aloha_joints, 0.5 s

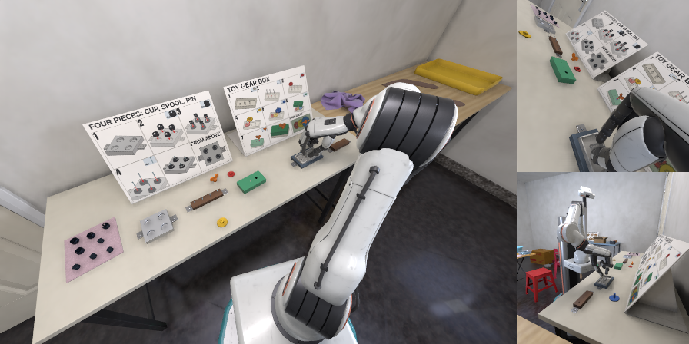R joints 43 25 95 21 94 -151, 552 -222 52, 15 16 -98, 48 85 21, 0, tips 21 51 177, 23 82 178, 9 62 105, -14 57 94, -30 56 85. Torso joints 358. Base. Head -15 49. Camera 16 136 622, 64 -17 -75, -25 -97 0
[0.758, 0.441, 1.652, 0.372, 1.635, -2.642, 0.00, 0.021, 0.051, 0.177, 0.023, 0.082, 0.178, 0.009, 0.062, 0.105, -0.014, 0.057, 0.094, -0.030, 0.056, 0.085, 0.358, 0.000, 0.000, 0.000, -0.254, 0.850]

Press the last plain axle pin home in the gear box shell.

[0.757, 0.449, 1.660, 0.381, 1.617, -2.647, 0.00, 0.021, 0.051, 0.177, 0.022, 0.081, 0.179, 0.009, 0.062, 0.105, -0.014, 0.057, 0.093, -0.031, 0.056, 0.084, 0.357, 0.000, 0.000, 0.000, -0.253, 0.850]
